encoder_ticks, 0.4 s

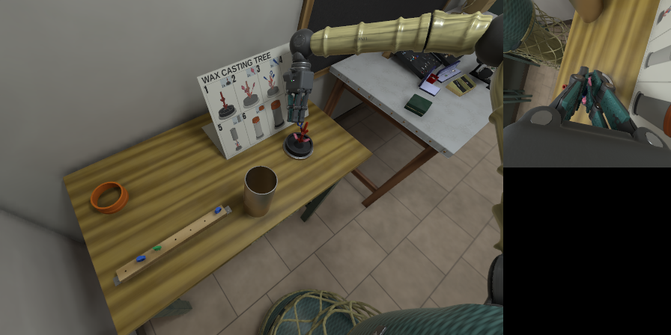R joints 122 53 40 86 150 90 120, 690 -380 139, -49 48 -73, 79 -11 -60, 8. Torso joints 589. Base. Camera 414 147 707, 35 -40 -85, -69 -72 6
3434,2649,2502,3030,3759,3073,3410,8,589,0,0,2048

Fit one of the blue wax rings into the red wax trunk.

3433,2656,2498,3044,3755,3061,3411,6,589,0,0,2048
